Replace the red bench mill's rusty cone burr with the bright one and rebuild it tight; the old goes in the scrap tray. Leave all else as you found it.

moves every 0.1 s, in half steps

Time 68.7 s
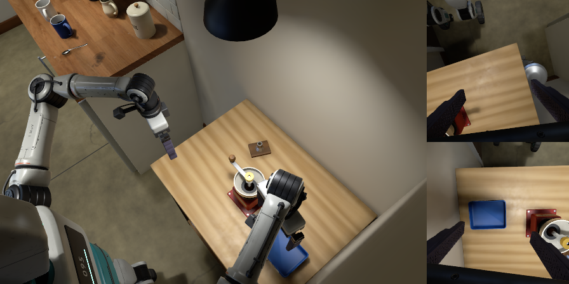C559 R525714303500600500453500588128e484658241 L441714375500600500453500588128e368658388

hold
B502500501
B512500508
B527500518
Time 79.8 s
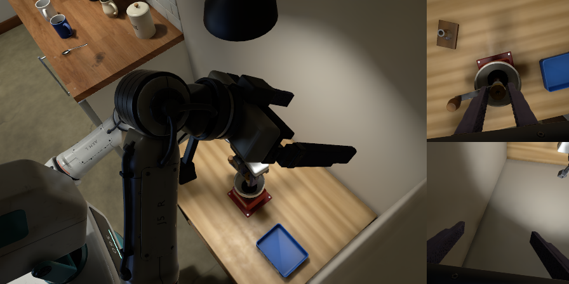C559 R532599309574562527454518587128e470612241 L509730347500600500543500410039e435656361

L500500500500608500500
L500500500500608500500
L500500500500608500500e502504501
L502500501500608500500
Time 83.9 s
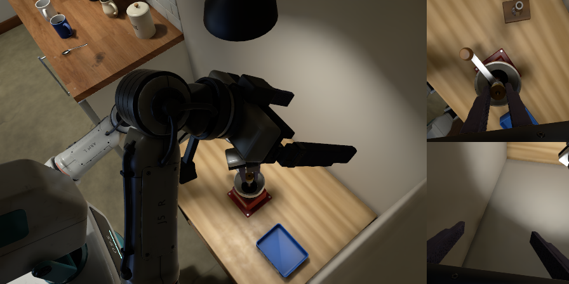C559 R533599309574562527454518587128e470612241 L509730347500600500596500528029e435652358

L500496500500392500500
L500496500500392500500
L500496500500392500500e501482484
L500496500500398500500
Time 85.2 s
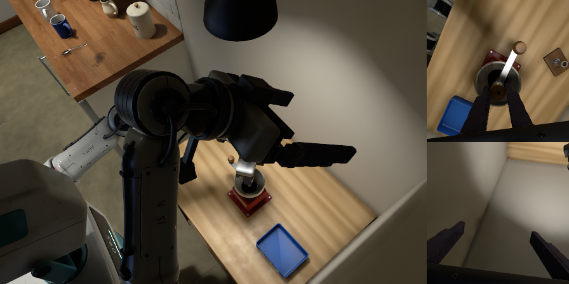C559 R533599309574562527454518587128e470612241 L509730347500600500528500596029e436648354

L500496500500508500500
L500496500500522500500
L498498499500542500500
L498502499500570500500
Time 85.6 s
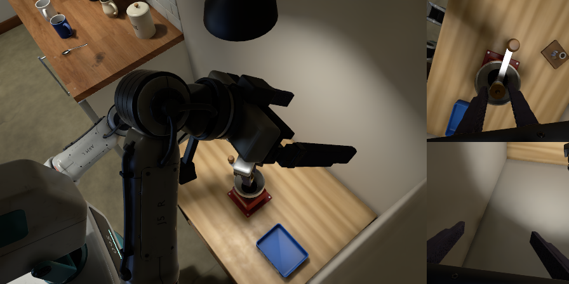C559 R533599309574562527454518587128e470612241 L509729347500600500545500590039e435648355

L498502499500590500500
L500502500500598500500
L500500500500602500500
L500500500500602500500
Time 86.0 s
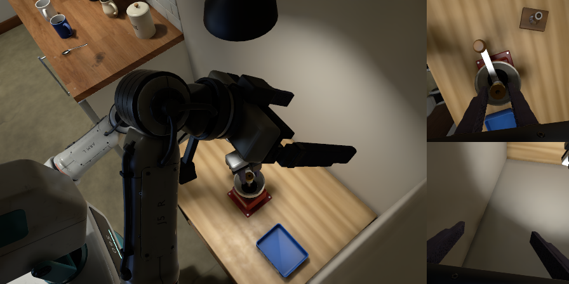C559 R533599309574562527454518587128e470612241 L509729346500600500593500537039e435651357

L500500500500602500500
L500500500500602500500
L500502500500602500500
L500500500500602500500
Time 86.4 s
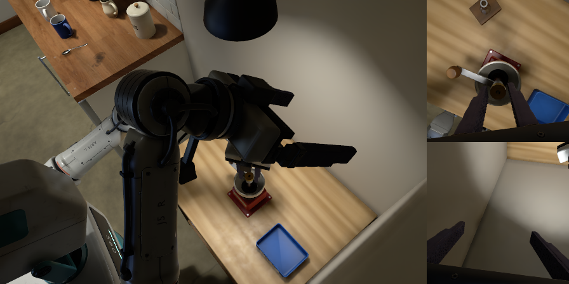C559 R533599309574562527454518587128e470612241 L509730347500600500592500461039e435654359

L500500500500600500500
L500502500500600500500e499504502
L500500500501602498500
L501500498501602498500
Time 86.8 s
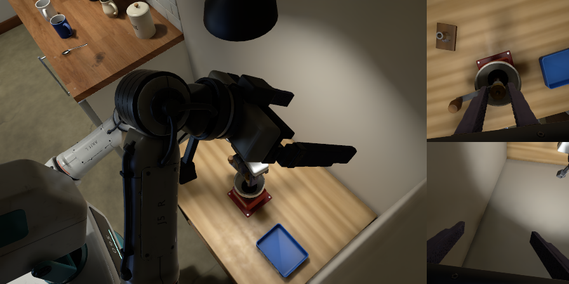C559 R533599309574562527454518587128e470612241 L509730346500600500539500408039e435656361

L500500500500602500500
L500502500500602500500
L500502500500602500500
L500500500500602500500
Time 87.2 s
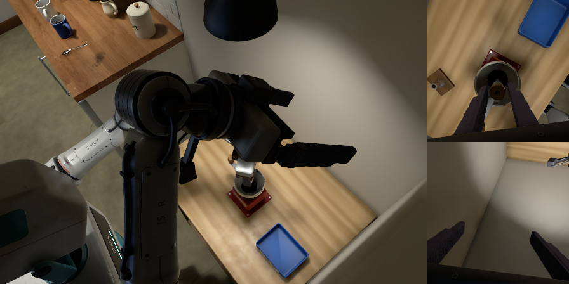C559 R533599309574562527454518587128e470612241 L509730346500600500462500407039e435659362

L500500500500600500500
L500500500500600500500
L500500500500602500500
L500500500500602500500
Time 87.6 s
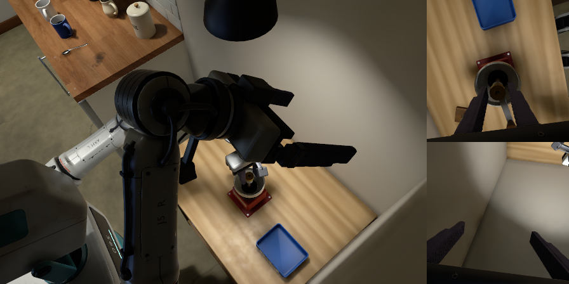C559 R533599309574562527454518587128e470612241 L509730346500600500408500460039e435661363

L500502500500602500500
L500500500500602500500e500502500
L499500502502602501500
L500500500502602501500
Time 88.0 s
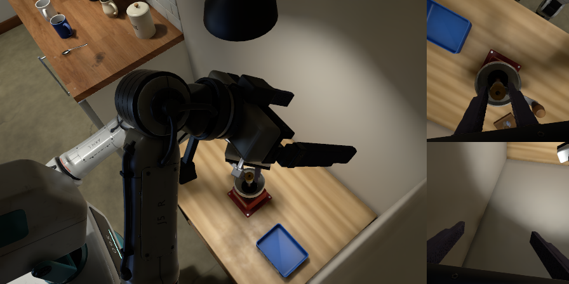C559 R533599309574562527454518587128e470612241 L509730347500600500407500536039e436662363

L500500500500598500461
L500500500500580500500
L500502500500558500500
L500502500500530500500
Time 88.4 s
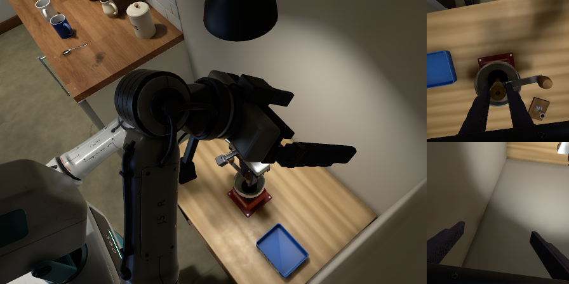C559 R532599309574562527454518587128e470612241 L509730347500600500444500583029e436664364

L500500500
hold
L500500500500500500500
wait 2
L500500500500454500500
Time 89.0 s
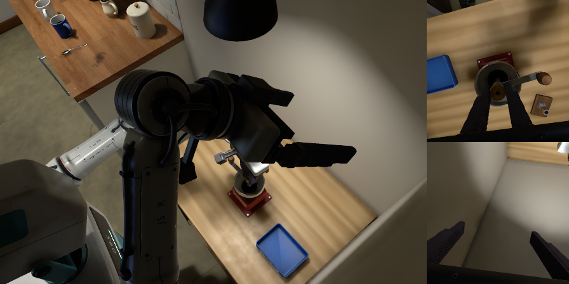C559 R533599309574562527454518587128e470612241 L509730347500600500443500582028e436664364

L500500500500408500500
L500500500500392500500
L500500500500390500500e499486496
L500500500500390500500
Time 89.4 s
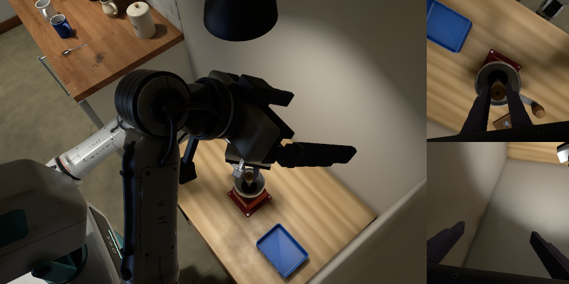C559 R533599309574562527454518587128e470612241 L509730347500600500401500515028e436662363

L500498500500390500500
L500498500500390500500
L500498500500392500500
L500498500500392500500
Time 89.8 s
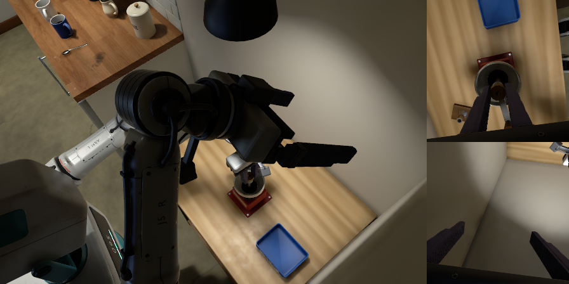C559 R533599309574562527454518587128e470612241 L509730347500600500422500437028e436660362

L500498500500390500500
L500498500500390500500
L498498499500390500500e497484495
L498498499500390500500
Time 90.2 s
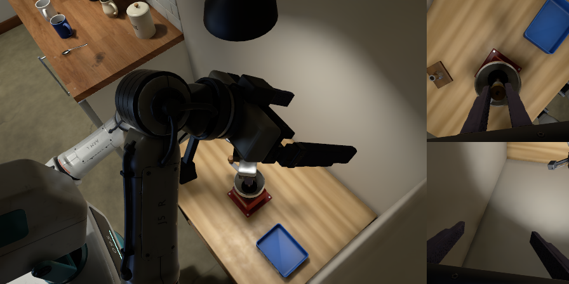C559 R533599309574562527454518587128e470612241 L509730347500600500495500400028e436658361

L498498499500390500500
L498498499500390500500
L499496497500392500500
L499496497500392500500
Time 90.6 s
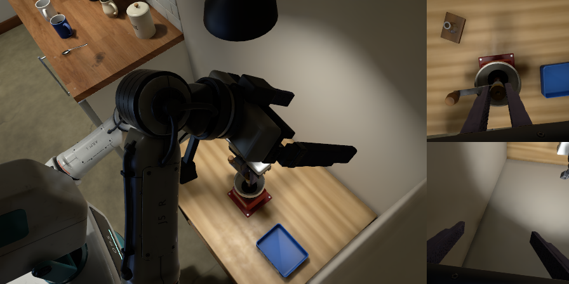C559 R533599309574562527454518587128e470612241 L509730347500600500570500429028e436656360

L499496497500390500500e497482491
L499496497500390500500
L499496497500390500500
L501496498500390500500
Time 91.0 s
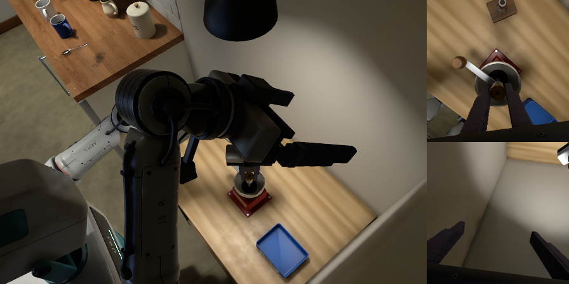C559 R533599309574562527454518587128e470612241 L509730347500600500600500505028e435653358

L501496498500390500500
L501496498500392500500
L501496498500392500500
L501496498500390500500
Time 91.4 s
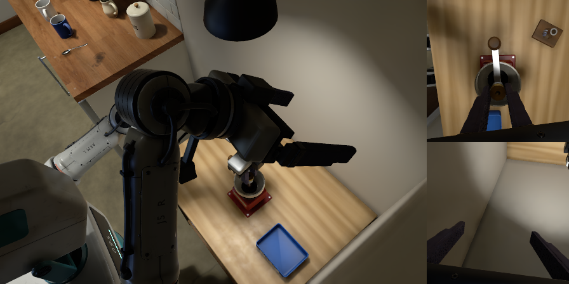C559 R533599309574562527454518587128e470612241 L509730347500600500563500577028e435651357

L501496498500398500500e501482484
L501496498500436500500
hold
hold
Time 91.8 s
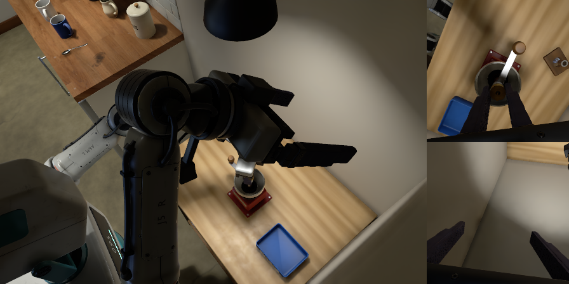C559 R533599309574562527454518587128e470612241 L509730347500600500529500596028e436648354

hold
L501496498500502500510
L501496498500508500500
L501496498500524500500
L501496498500544500500
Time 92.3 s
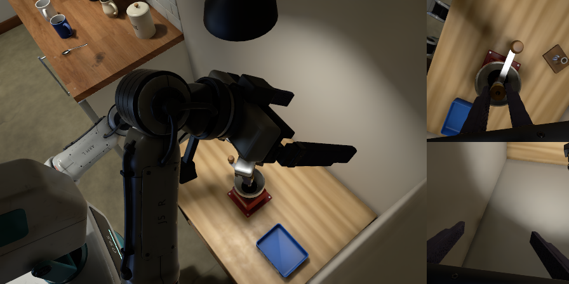C559 R533599309574562527454518587128e470612241 L509729346500600500537500593038e436648355

L498498499500570500500
L499502502500592500500
L499504504500602500500
L499502502500604500500
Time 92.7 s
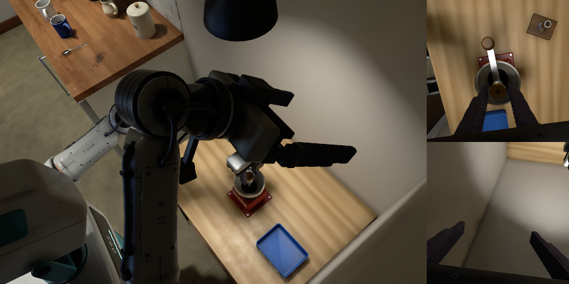C559 R533599309574562527454518587128e470612241 L509729347500600500585500552038e435651357

L498502499500604500500
L500500500500602500500
L500500500500602500500
L500500500501602498500
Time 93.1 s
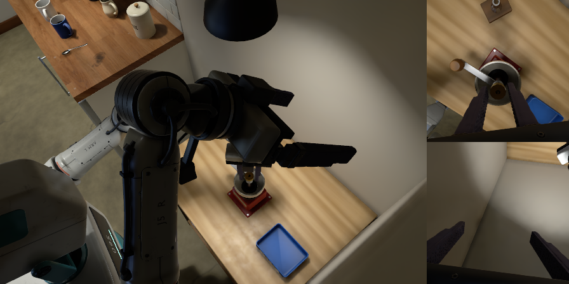C559 R533599309574562527454518587128e470612241 L509729347500600500597500477038e436654359

L500500500501604498500
L500500500500604500500
L500502500500602500500
L502500501500602500500e503504499
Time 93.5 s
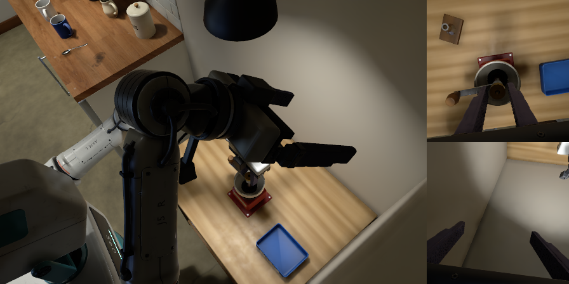C559 R533599309574562527454518587128e470612241 L509729346500600500552500415038e435656361

L500500500500602500500
L500500500500604500500
L500502500500604500500
L500500500500602500500
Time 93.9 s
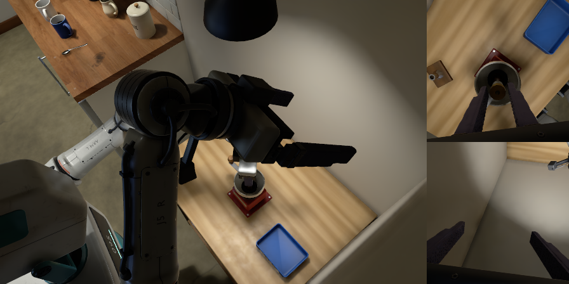C559 R532599309574562527454518587128e470612241 L509730347500600500476500403038e436658361

L500500500500602500500
L500500500500604500500
L500500500500604500500
L500500500500602500500
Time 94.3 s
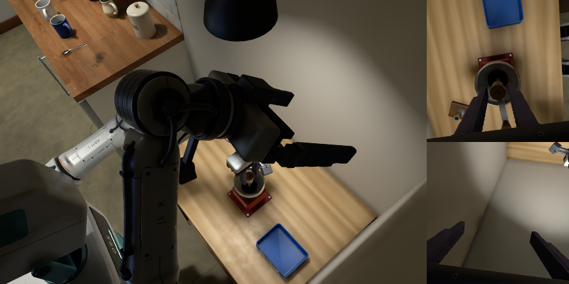C559 R533599309574562527454518587128e470612241 L509729347500600500414500449038e436661362

L500502500500602500500
L500502500500604500500
L500500500500604500500
L500500500500602500500e500500500
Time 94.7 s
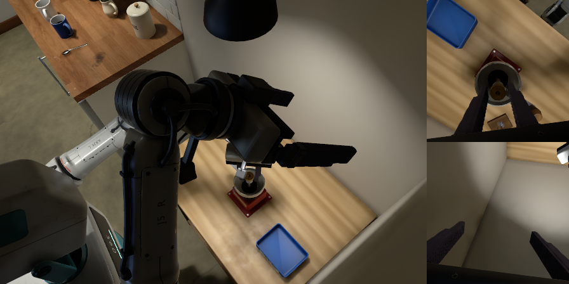C559 R533599309574562527454518587128e470612241 L509730347500600500403500525038e436663363

L500500500500602500500
L500500500500600500462
L500502500500582500500
L500502500500558500500
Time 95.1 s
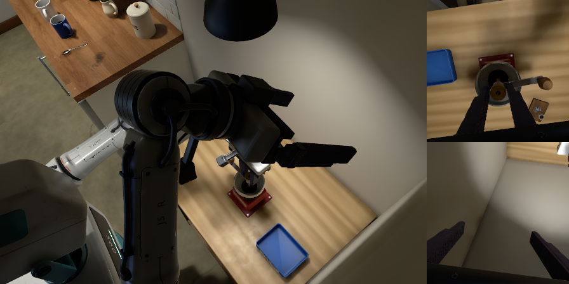C559 R533599309574562527454518587128e470612241 L509730347500600500443500582028e436663364

L501500498500530500500
L500500500500510500500
hold
hold
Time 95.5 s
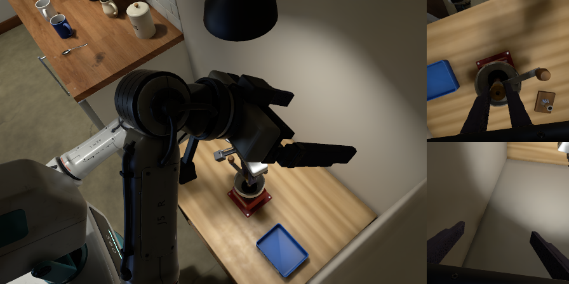C559 R533599309574562527454518587128e470612241 L509730347500600500455500589028e436664364

hold
hold
L501500498500456500500
L500498500500412500500
L500498500500398500500
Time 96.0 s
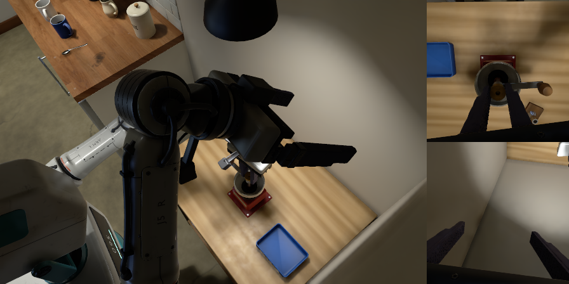C559 R533599309574562527454518587128e470612241 L509730347500600500422500563028e436663363

L500498500500396500500
L500498500500396500500
L500498500500396500500e499486496
L500498500500396500500
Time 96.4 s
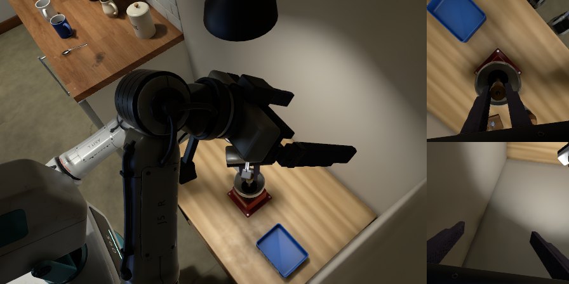C559 R533599309574562527454518587128e470612241 L509730347500600500401500489028e436661363

L500498500500398500500
L500498500500398500500
L500498500500396500500
L500498500500396500500
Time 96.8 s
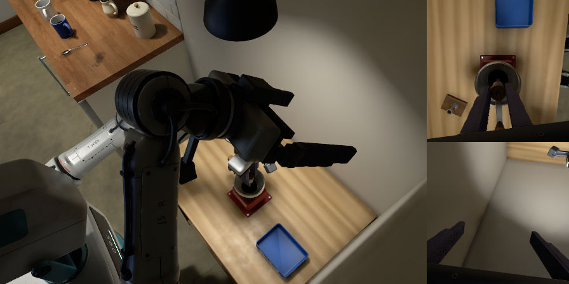C559 R533599309574562527454518587128e470612241 L509730347500600500438500422028e436660362

L500498500500396500500
L500498500500396500500
L500496500500396500500e498484493
L500496500500396500500
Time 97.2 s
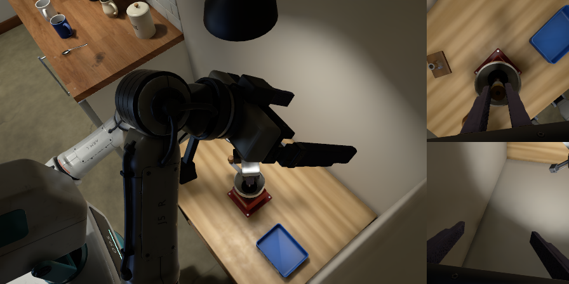C559 R533599309574562527454518587128e470612241 L509730347500600500512500401028e436658361

L499496497500398500500
L499496497500398500500
L499496497500396500500
L501496498500396500500
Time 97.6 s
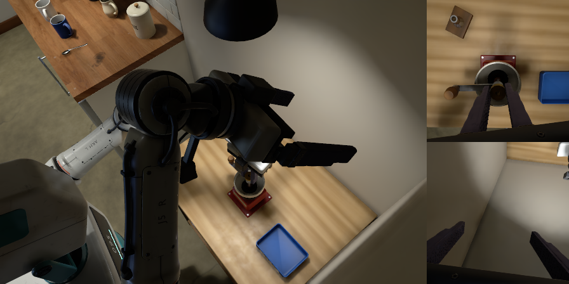C559 R533599309574562527454518587128e470612241 L509730347500600500579500439028e435655360

L501496498500396500500
L501496498500396500500e497482489
L501496498500398500500
L501496498500398500500
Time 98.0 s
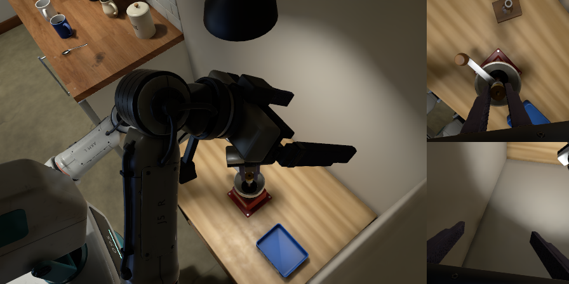C559 R533599309574562527454518587128e470612241 L509730347500600500599500512028e436653358

L501496498500396500500
L501496498500396500500
L501494498500396500500
L501494498500398500500
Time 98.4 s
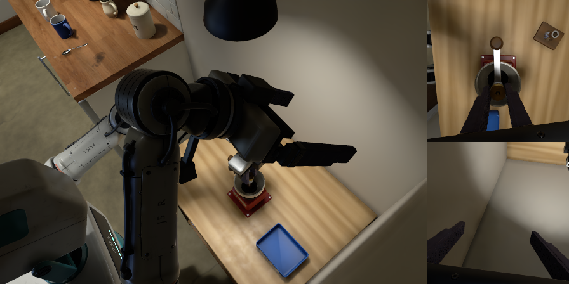C559 R533599309574562527454518587128e470612241 L509730347500600500561500579028e436650356

L501494498500404500500
L501494498500440500500
hold
L501494498500498500500
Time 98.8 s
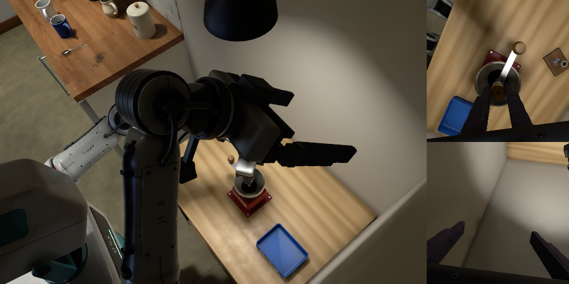C559 R533599309574562527454518587128e470612241 L509730347500600500528500596028e436649355

hold
L500500500500500500500
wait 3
L500500500500500500500
hold
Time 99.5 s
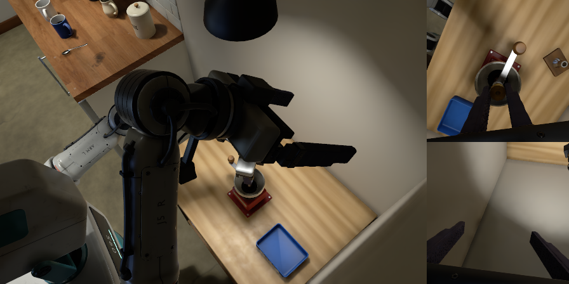C559 R533599309574562527454518587128e470612241 L509730347500600500528500596028e436649355

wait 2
L500500500500500500510
L500498500500502500500
L501496498500508500500
L501496498500524500500
L500498500500544500500
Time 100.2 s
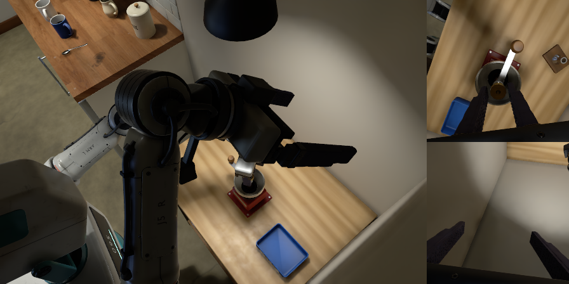C559 R533599309574562527454518587128e470612241 L509729346500600500536500593038e436649355

L499500502500572500500
L500500500500594500500
L500502500500604500500
L500502500500606500500
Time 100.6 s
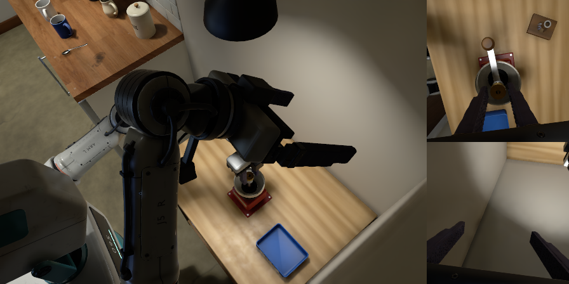C559 R533599309574562527454518587128e470612241 L509729346500600500586500552038e436652357

L500500500500606500500
L500500500500606500500
L500500500500606500500
L500500500500606500500
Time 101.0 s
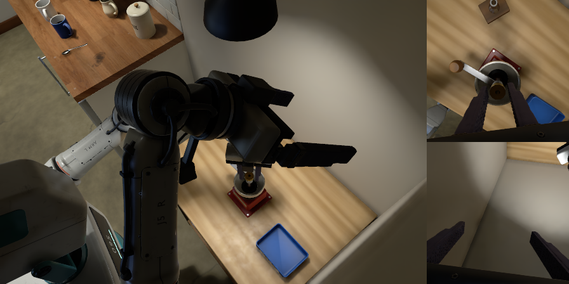C559 R533599309574562527454518587128e470612241 L509729346500600500596500473038e436655359

L500502500500606500500
L500502500500606500500
L500500500500604500500e496504505
L500500500498604499500
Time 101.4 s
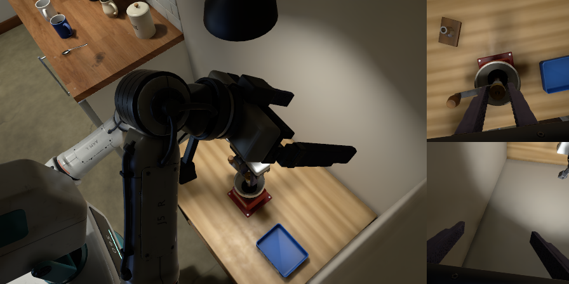C559 R533599309574562527454518587128e470612241 L509729346500600500548500412038e436657361

L500500500500606500500
L500500500500606500500
L500500500500606500500
L500500500500606500500
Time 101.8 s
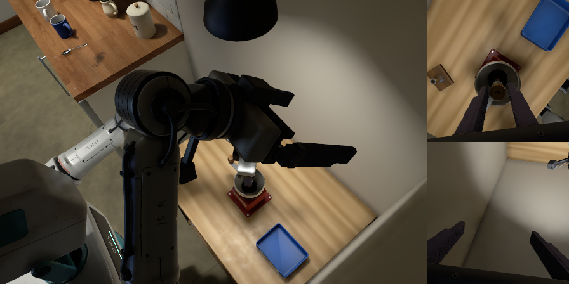C559 R533599309574562527454518587128e470612241 L509729347500600500469500405038e436659362

L500502500500606500500
L500500500500606500500
L500500500500606500500
L500500500500606500500e500502500
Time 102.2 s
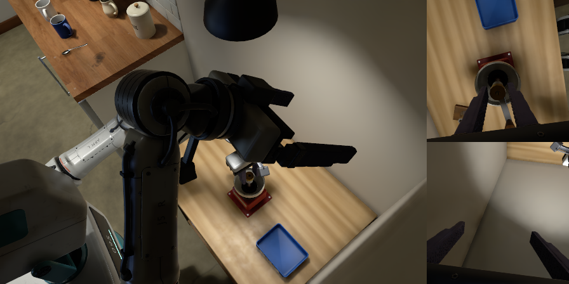C559 R533599309574562527454518587128e470612241 L509729347500600500410500457038e436661363

L500500500500606500500
L500500500500606500500
L500502500500606500500
L500500500500606500500
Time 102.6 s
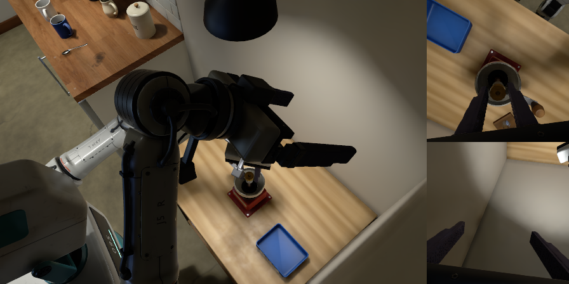C559 R532599309574562527454518587128e470612241 L509729346500600500407500536038e436663363

L500500500500606500500
L500502500500602500462
L500500500500582500500
L500500500500558500500
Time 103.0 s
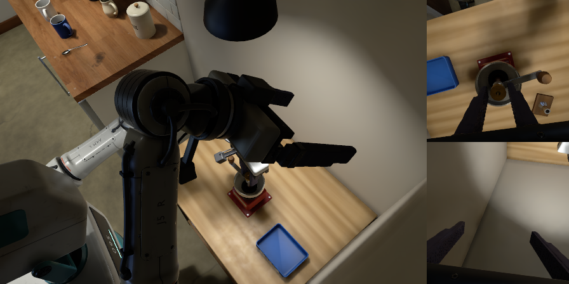C559 R533599309574562527454518587128e470612241 L509730346500600500454500589038e436664364

L500500500502532501500
hold
L500500500500502500500
hold
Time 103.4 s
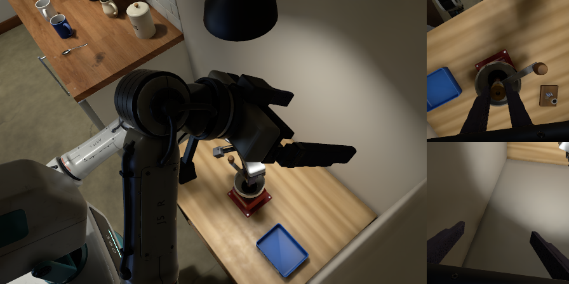C559 R533599309574562527454518587128e470612241 L509730347500600500468500595029e436665364

hold
hold
L502500501500454500500
L500500500500408500500
L500500500500392500500e501486496
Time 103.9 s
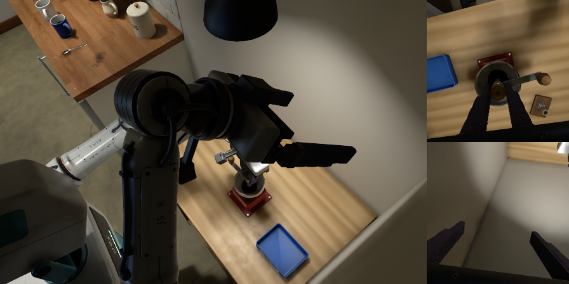C559 R532599309574562527454518587128e470612241 L509729347500600500438500578029e436664364

L500500500500392500500
L500500500500392500500
L500498500500392500500
L500498500500392500500
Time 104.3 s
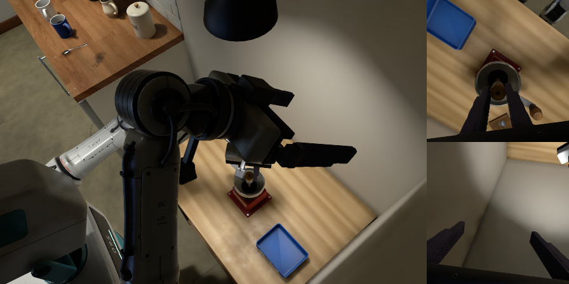C559 R533599309574562527454518587128e470612241 L509729346500600500400500508029e436662363

L500498500500392500500
L500498500500392500500
L500498500500392500500
L500498500500392500500
